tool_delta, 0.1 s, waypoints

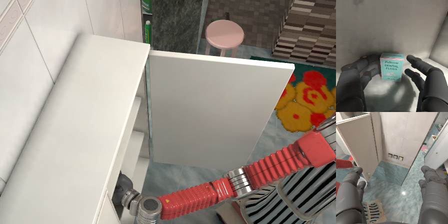R 583 675 898, -87 48 -8, -14 -10 99, 126, tips 18 -74 147, 18 74 147, -18 74 147, -18 -74 147. L -225 1045 431, -78 14 60, 61 0 79, 63, tips 18 40 147, 18 -39 146, -18 -40 146, -18 39 146. Camera 1093, 1 84 54, 100 -2 0

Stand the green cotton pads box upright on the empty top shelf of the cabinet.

R500500500 L500500502500500500490t500495500i500505500m500505500r500495500
